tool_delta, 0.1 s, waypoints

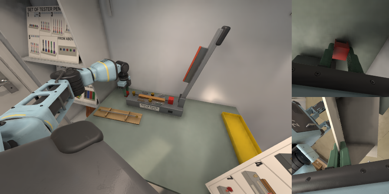R 397 202 -73, -47 87 -16, 82 50 28, 3. L -151 455 612, 2 100 1, 29 -1 96, 30. Base. Head 37 39. Camera 483, 0 63 78, 100 0 0

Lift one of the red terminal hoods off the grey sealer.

R500500500500500499498 L500500502500500499470 B500500500 E495497
